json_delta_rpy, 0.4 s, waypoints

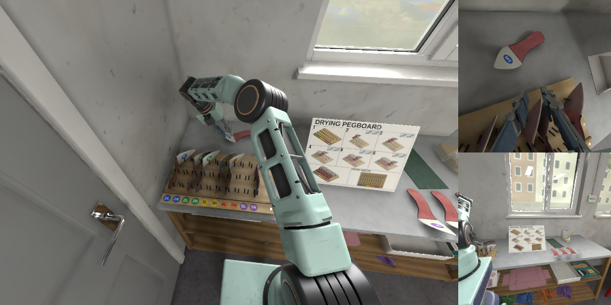R 648 222 158, 19 -42 -89, -3 -90 43, 28. Base. Head 6 49. Camera -2 143 763, 66 7 -75, 10 -99 0

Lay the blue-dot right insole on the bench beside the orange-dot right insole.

{"arm": {"position": {"x": 46.6, "y": 31.7, "z": -29.9}, "rotation": {"roll": -15.6, "pitch": -5.9, "yaw": 26.6}}, "head": {"pan": -0.2, "tilt": -0.1}}
